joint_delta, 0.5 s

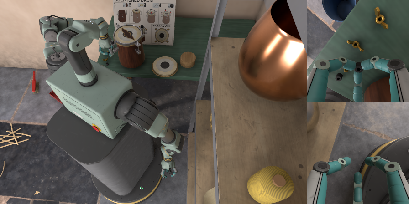R joints 17 19 -108 39 -134 47 117, 88 -314 333, -34 -25 -91, -28 95 -15, 36, tips 0 -26 146, 22 13 147, -22 13 147. L joints 77 64 -98 98 -123 85 23, 453 403 786, -1 0 -100, 98 20 -1, 13, tips 0 16 132, 12 -7 132, -12 -6 132. Torso joints 338. Base. Camera -224 -482 1839, 42 33 -85, 56 -83 -4

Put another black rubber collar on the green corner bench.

R502503498508496502506501t500500501i501500500m500500500 L481488481482505453519487t500497499i496502498m503503498 T499 B500500500
